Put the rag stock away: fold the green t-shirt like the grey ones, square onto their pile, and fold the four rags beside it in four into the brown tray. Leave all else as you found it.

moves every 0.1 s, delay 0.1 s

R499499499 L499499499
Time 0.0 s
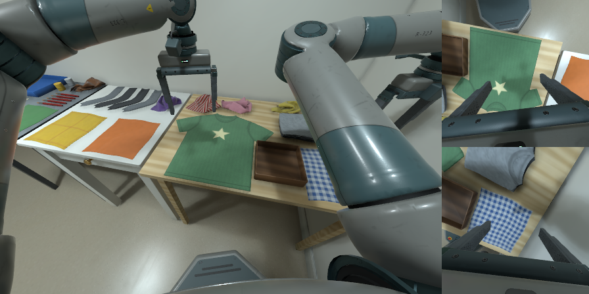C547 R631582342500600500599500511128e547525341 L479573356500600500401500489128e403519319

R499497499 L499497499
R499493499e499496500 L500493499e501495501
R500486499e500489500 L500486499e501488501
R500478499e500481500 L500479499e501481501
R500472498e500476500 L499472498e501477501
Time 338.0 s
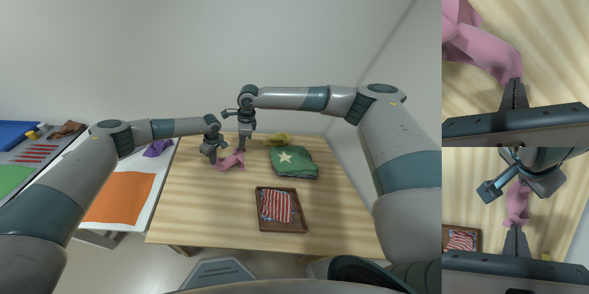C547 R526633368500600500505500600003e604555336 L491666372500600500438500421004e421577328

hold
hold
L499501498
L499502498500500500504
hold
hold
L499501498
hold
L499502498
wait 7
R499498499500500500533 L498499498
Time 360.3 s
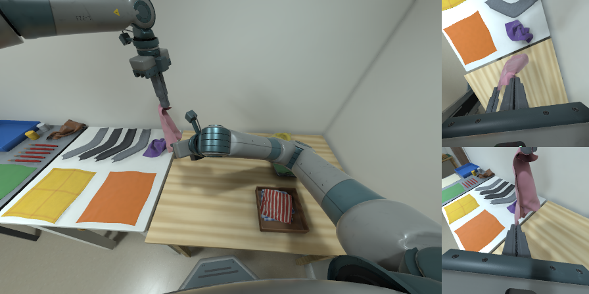C547 R458609346442565549578526557002e571604332 L449578373500600500529500596002e393509310

R502494477484506489500e470471515 L498512493500492500500
R502494477484506489500e473463516 L499512492500492500500
R502493477484507489500e476457517 L500513492500492500500
R501493477485507488500e476456515 L500514491500493500500
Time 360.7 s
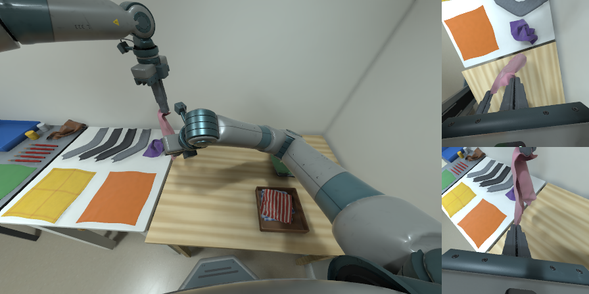C547 R459607339454580538584526547002e560595337 L448583371500600500520500598002e391510309

R500492477485507488500e476456513 L500515490500493500500
R500492477485507488500e476456510 L500515489500492500500
R500492477485507488500e478457508 L500515489500492500500
R500491478486507488500e479458506 L501515489500492500500
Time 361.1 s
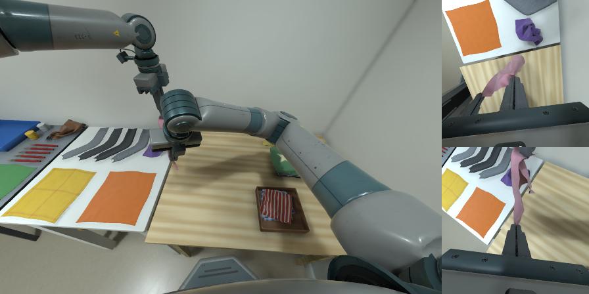C547 R459605331469591526591521535002e552580342 L448588368500600500511500599002e389511308

R499491478487507488500e479459504 L503516488500492500500
R498491479487507488500e479461502 L504516487500492500500
R497491480487508488500e478461500 L505516486500493500500
R497492481488507488500e478464498 L505515486500493500500
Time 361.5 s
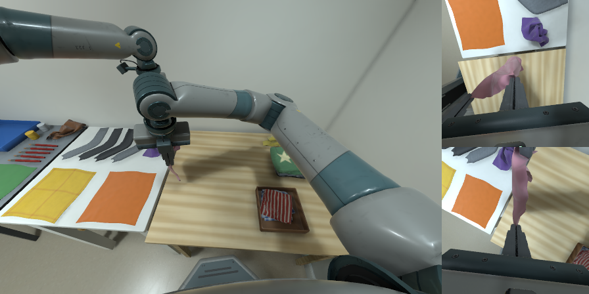C547 R458602324485598513596512525002e544565343 L448594365500600500502500600002e387512307

R497493484490506490500e482469498 L505513488500494500500
R497494486492505492500e484477497 L505510489500495500500
R499496490495504494500e490482498 L504507492e500504501
R499495493496503496500e493485498 L503503494500498500500e500502501
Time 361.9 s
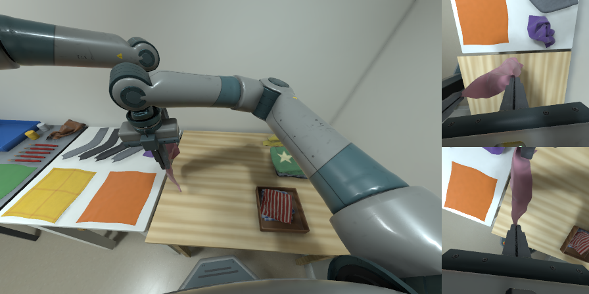C547 R457600319497600502599503517002e537554343 L450599361500600500495500600002e386513307

Re497490499 L502502496
hold
hold
hold
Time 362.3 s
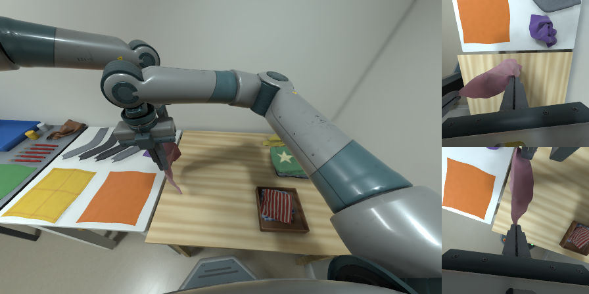C547 R456600318500600500599500515002e535550342 L450600360500600500494500600002e386513307

hold
hold
R502499499
R503500499 L502498499
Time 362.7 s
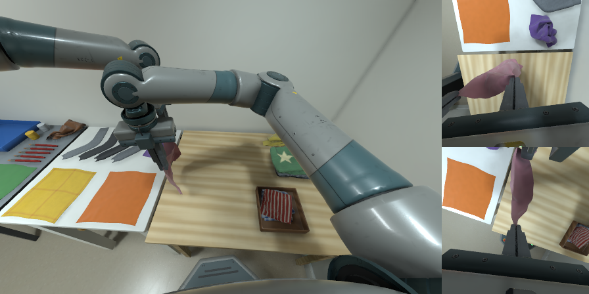C547 R456600318500600500599500515002e535550342 L450600360500600500494500600002e386513307

hold
hold
hold
hold
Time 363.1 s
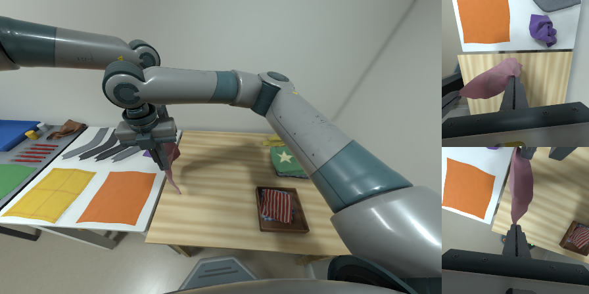C547 R457600318500600500599500515002e536550342 L450600360500600500494500600002e386513307

hold
hold
hold
hold
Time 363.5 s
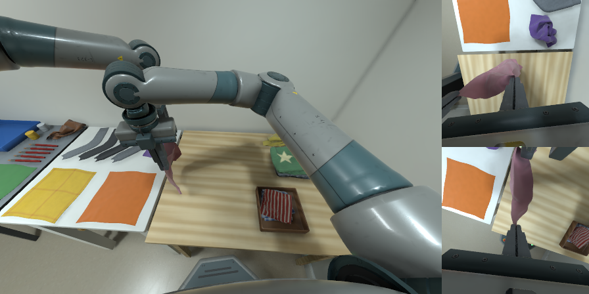C547 R457600318500600500599500515002e536550342 L450600360500600500494500600002e386513307

hold
R501499498e501495500 L501499500
Re502490500 L501499501
R501499497 L501499502
R502499496e503489500 L501499503
